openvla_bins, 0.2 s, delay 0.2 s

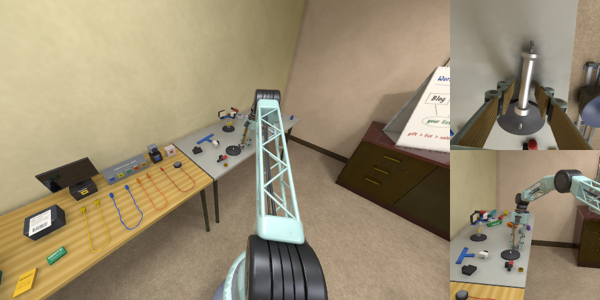R 174 -51 1349, -24 85 47, 49 53 -70, 47. Camera 812, 0 -79 -61

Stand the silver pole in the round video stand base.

128 128 128 128 128 128 0
